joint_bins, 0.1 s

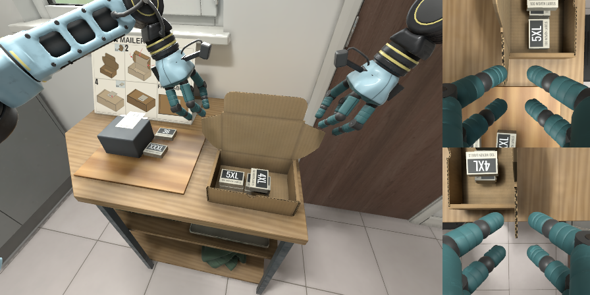R joints 126 37 -117 75 138 -82 32, 537 -149 200, 0 39 -92, 100 0 0, 21, tips 19 -19 131, 19 19 131, -19 19 131, -19 -19 131. L joints 111 43 -91 80 -59 91 -138, 521 155 203, -1 -39 -92, -100 0 1, 17, tips 19 17 130, 19 -16 129, -19 -17 129, -19 17 129. Torso joints 513. Base. Head 11 43. Camera 136 17 458, 72 15 -68, 20 -98 0

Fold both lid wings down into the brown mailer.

128 128 128 128 128 128 128 49 128 128 128 128 128 128 128 128 128 128 128 128 129 128 127 128 129 127 127 36 128 128 128 128 127 128 128 127 128 128 129 128 128 128 128 128 128 128
